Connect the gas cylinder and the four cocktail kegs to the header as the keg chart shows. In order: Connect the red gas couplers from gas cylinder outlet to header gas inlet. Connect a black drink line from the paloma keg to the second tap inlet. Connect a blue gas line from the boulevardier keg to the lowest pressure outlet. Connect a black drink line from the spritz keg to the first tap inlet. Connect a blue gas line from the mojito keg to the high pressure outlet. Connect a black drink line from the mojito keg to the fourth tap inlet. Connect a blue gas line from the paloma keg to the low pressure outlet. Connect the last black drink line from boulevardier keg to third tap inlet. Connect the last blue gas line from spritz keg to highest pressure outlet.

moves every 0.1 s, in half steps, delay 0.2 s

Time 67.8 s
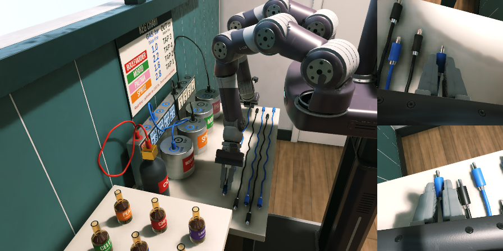C532 R573671571527579555589501455014e553554542 L523669425482581443403497525014e529549460

R436438456464526531500 L444416562554468510500
R427444455463522535500 L435420567553470512500
R422450453464520538500 L429420571555472513500
R421452454466518538500 L427418572556474515500
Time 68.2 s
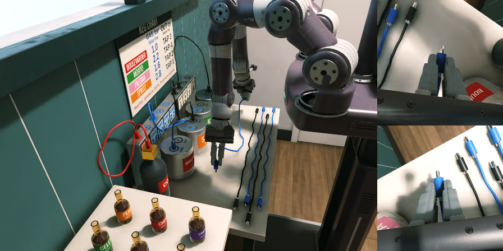C532 R562657562517594530579505439014e557532542 L513651437487595473401485498014e528525446

R419452454465516540500 L424416574556478515500
R419452454463514541500 L424414575554482515500
R419452454463514541500 L425416578553488512500
R417454453463512539500e513488505 L426420585553494512500e512486470
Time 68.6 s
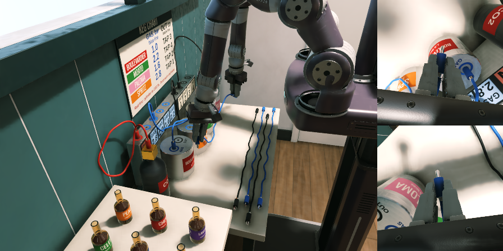C532 R545647552493600505569508428014e562522541 L498635453478597508405481474014e533512435

R416458452463508541500e504494506 L428432597552500509500e501506486
R415464448463506541500 L437448608550504504500
R411470446463504541500 L447468621547510501500
R410478444463504541500 L455488626545514500500
